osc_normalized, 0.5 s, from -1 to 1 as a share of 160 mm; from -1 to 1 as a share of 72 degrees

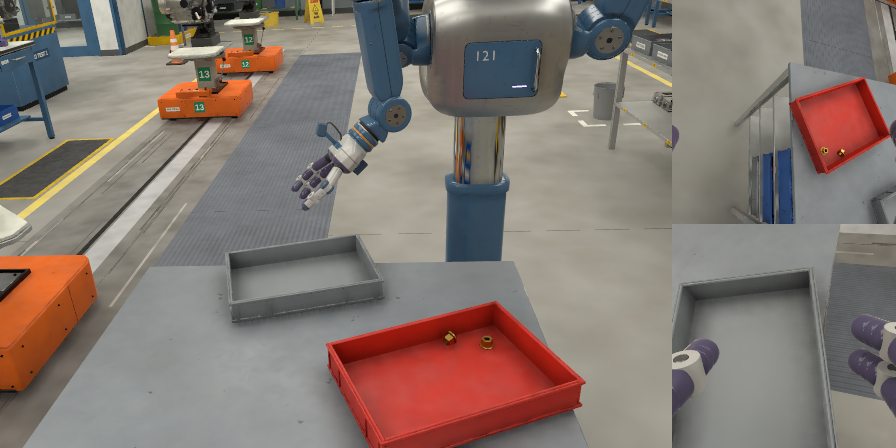R 393 -410 161, 25 -73 -64, -96 -26 -9, 80, tips 0 -49 146, 12 48 146, -12 48 146. L 644 234 423, 66 -33 -67, -6 -92 39, 126, tips 0 75 145, 12 -74 147, -12 -74 147. Camera 1503 -244 621, -90 -9 -42, -7 100 -6

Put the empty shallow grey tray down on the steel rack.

done
